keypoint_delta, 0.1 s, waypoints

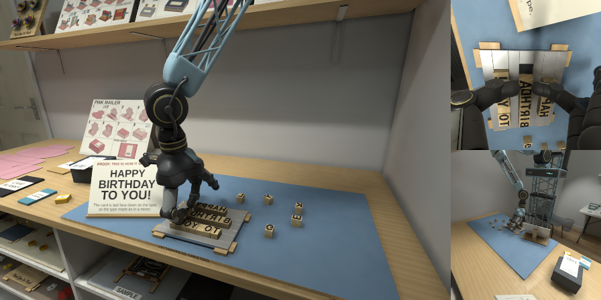R -108 330 511, 6 99 13, 37 -15 92, 16, tips 0 -21 158, 30 113 166, 0 19 160, -30 113 166. Camera 374, -1 31 95, 100 3 0

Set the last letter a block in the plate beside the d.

R503501508497500491494505483t500502499m500498499
